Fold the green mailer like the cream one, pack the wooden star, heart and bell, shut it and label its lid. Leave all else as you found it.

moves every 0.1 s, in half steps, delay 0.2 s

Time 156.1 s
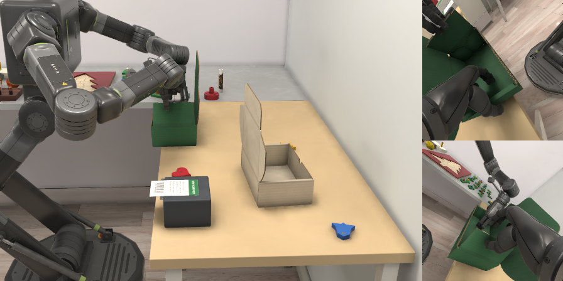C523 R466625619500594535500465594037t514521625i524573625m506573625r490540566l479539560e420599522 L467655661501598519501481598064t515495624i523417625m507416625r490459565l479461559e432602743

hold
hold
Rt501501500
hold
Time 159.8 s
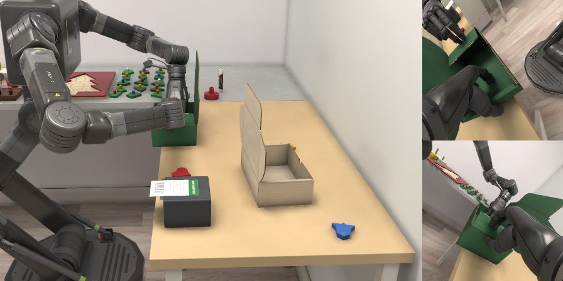C523 R467642614501584554494446584026t516527622i523569624m506567623r490540562l479540555e412607521 L467655661501598519501481598064t515496624i523418625m507416625r490459565l479461559e432603743

R498512514471500499500t500495502i501503501m500504502r500501503l500499503e528476503
R498512512471500499500t500497501m500504502r500500502l500500502e530476505
R499514510468502500500t500499500m500503501r500500502
R498514508471502499500l500500501
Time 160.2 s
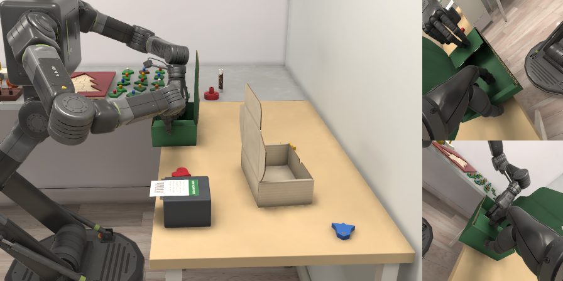C523 R467644616502593536494464593038t515520625i524573625m506572625r490541564l479538558e417602521 L467655661501598518501482598064t515496624i523418625m507416625r490459565l479461559e432603743

R499510504481500500500l500500501
Rt500502500m500501500
R500502500
Rt500502500
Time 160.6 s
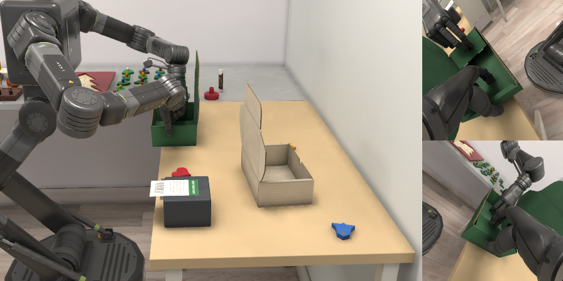C523 R467646617503598522495479598040t515519625i524573625m506574625r490541566l479539559e422598523 L467655662501598518501482598064t515496624i523417625m507416625r490459565l479461559e432603743

hold
R499508502488500498500t501507499i499497500m500497499r500500499
R498514506475502498500t501508499i499496500m500496499r500500497l501501498
R500520506465502499500m500496499
R500524506465502499500t501507499l500500498
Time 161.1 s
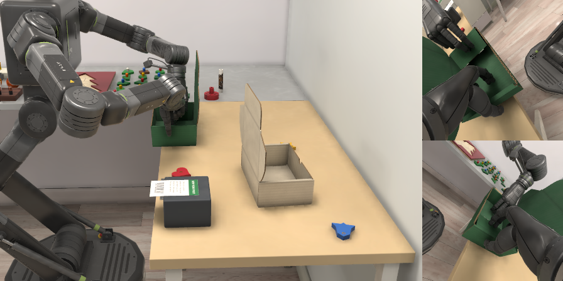C523 R467646616503598517495483598037t515521624i524573625m506574625r490541565l479539559e423598523 L467655661501598519501481598064t515496624i523418625m507416625r490459565l479461559e432603743

R501528504467502498500r499500499l500500498
R501528503469502498500t500508499i500497500m500498500
R499524502471500499500t500509499m500497500r500500499
R499522502473500500500t500510498i500496499m500497500
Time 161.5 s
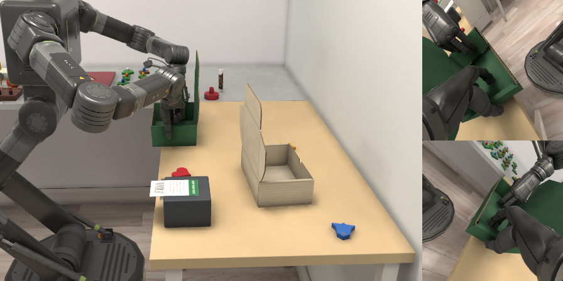C523 R467651616504600496496505600032t515523624i523570625m506571624r490541563l479539556e429597528 L467655662501598519501481598064t515496624i523418625m507416625r490459565l479461559e432603743

R500516500481500500500t501512498i500495499m500496500r500501499
R499512497489500501500t501512497m500496499r500501499l500501499
R500508494t501513497i500496499m500496499
R498508493498500499500t501514497i500495499m500496499r500500499
